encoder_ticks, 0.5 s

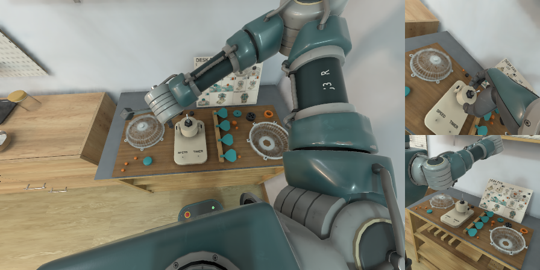R joints 109 21 -116 124 56 -74 109, 460 33 287, 0 -1 -100, 100 4 0, 44, tips 15 16 124, 24 75 126, 7 76 125, -10 40 66, -21 39 60. Torso joints 841. Base. Head -14 60. Camera 118 -18 725, 48 -11 -87, -23 -97 0
3287,2291,726,3454,2688,1211,3290,44,15,16,124,24,75,126,7,76,125,-10,40,66,-21,39,60,841,0,0,2048,1894,2734

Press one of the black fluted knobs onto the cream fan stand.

3251,2375,663,3273,2665,1390,3090,41,15,18,124,24,75,125,7,75,125,-10,40,65,-21,39,59,842,0,0,2048,1895,2734
